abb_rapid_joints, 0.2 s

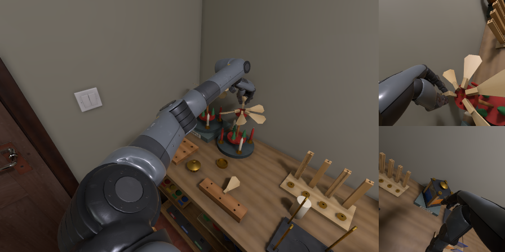R joints 63 93 -48 110 -98 67 -142, 549 -256 1149, 0 0 -100, 100 0 0, 96, tips 17 -13 122, 29 106 123, 6 107 125, -18 107 121. L joints 59 55 -24 45 73 -60 -43, 755 518 1083, 22 19 -96, -88 46 -11, 0, tips 16 -36 124, 24 -56 125, 6 -45 63, -14 -43 57. Torso joints 704. Base. Head 54 36. Camera 102 71 1474, 48 65 -59, 81 -59 0
T_ROB_R: MoveAbsJ [62.7,92.5,-47.8,109.5,-98.2,67.4,-142.3], vmax, fine, tool0;
T_ROB_R: g_MoveTo 96.0;
T_ROB_R: Set_thumb [16.9,-12.7,121.9];
T_ROB_R: Set_index [29.1,106.0,123.5];
T_ROB_R: Set_middle [5.6,107.0,124.6];
T_ROB_R: Set_ring [-18.0,106.8,121.1];
T_ROB_L: MoveAbsJ [59.4,54.9,-23.8,44.7,72.8,-60.0,-43.4], vmax, fine, tool0;
T_ROB_L: g_MoveTo 0.0;
T_ROB_L: Set_thumb [16.4,-35.8,123.7];
T_ROB_L: Set_index [24.3,-56.0,124.8];
T_ROB_L: Set_middle [5.6,-44.8,63.1];
T_ROB_L: Set_ring [-13.5,-42.7,56.5];
Set_torso [703.8];
Set_base [0.0,0.0,0.0];
Set_head [53.9,36.0];

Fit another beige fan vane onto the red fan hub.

T_ROB_R: Set_thumb [16.8,-12.7,121.9];
T_ROB_L: MoveAbsJ [59.6,54.5,-24.8,44.6,71.2,-59.8,-41.5], vmax, fine, tool0;
T_ROB_L: Set_thumb [19.5,-45.3,121.2];
T_ROB_L: Set_index [23.3,-47.2,121.8];
T_ROB_L: Set_middle [5.6,-44.8,63.0];
T_ROB_L: Set_ring [-13.4,-42.3,56.5];
Set_head [53.8,36.0];
